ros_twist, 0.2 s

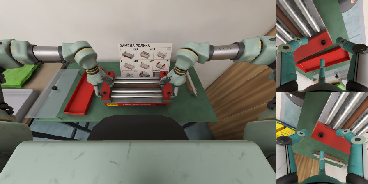R 410 -196 198, 0 0 -100, 100 -1 0, 86, tips 0 -51 147, 44 25 147, -44 25 147. L 413 211 199, 0 1 -100, -100 1 0, 86, tips 0 51 147, 44 -25 146, -44 -25 147. Base. Head 0 57. Camera 96 0 659, 54 0 -84, 0 -100 0

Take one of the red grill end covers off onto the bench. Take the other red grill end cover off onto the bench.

right_twist: {linear: {x: 0.002, y: -0.005, z: -0.002}, angular: {x: 0.00, y: 0.00, z: 0.00}}
right_gripper: {position: 0.086}
right_thumb: {thumb_x: 0.000, thumb_y: 0.000, thumb_z: 0.000}
right_index: {index_x: 0.000, index_y: 0.000, index_z: 0.000}
right_middle: {middle_x: 0.000, middle_y: 0.000, middle_z: 0.000}
left_twist: {linear: {x: 0.002, y: 0.005, z: -0.006}, angular: {x: 0.00, y: 0.00, z: 0.00}}
left_gripper: {position: 0.086}
left_thumb: {thumb_x: 0.000, thumb_y: 0.000, thumb_z: 0.000}
left_index: {index_x: 0.000, index_y: 0.000, index_z: 0.000}
left_middle: {middle_x: 0.000, middle_y: 0.000, middle_z: 0.000}
cmd_vel: {linear: {x: 0.000, y: 0.000}, angular: {z: 0.00}}
head: {pan: 0.00, tilt: 0.00}
